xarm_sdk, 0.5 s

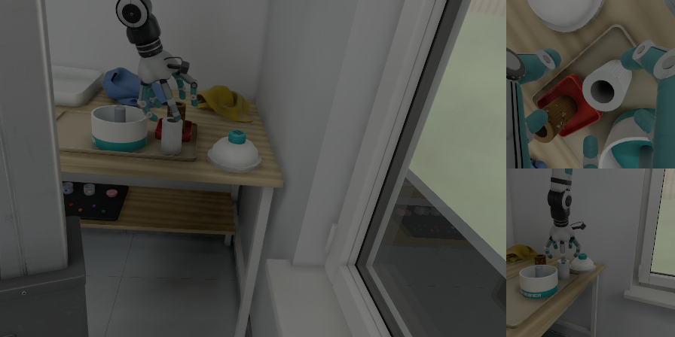R 425 -398 135, 4 -40 -91, 41 84 -35, 99, tips 0 -57 147, 55 -18 146, 34 46 147, -34 47 147, -55 -18 146. Base. Camera -506 -140 454, 78 -44 -44, -43 -89 15
arm.set_servo_cartesian([425.3, -397.8, 135.4, -159.1, 11.7, 158.2])
arm.set_gripper_position(533)
arm.move_thumb(0.0, -57.3, 146.7)
arm.move_index(54.6, -17.6, 146.4)
arm.move_middle(34.0, 46.4, 146.9)
arm.move_ring(-34.1, 46.9, 146.7)
arm.move_little(-54.5, -17.8, 146.5)
base.move(0.0, 0.0, 0.0)

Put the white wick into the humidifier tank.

arm.set_servo_cartesian([424.7, -397.1, 80.9, -159.1, 11.6, 158.2])
arm.set_gripper_position(328)
arm.move_thumb(0.0, -37.0, 146.8)
arm.move_index(35.2, -11.1, 146.4)
arm.move_middle(22.0, 29.7, 147.0)
arm.move_ring(-22.1, 30.0, 146.7)
arm.move_little(-35.1, -11.1, 146.5)
base.move(0.0, 0.1, 0.0)
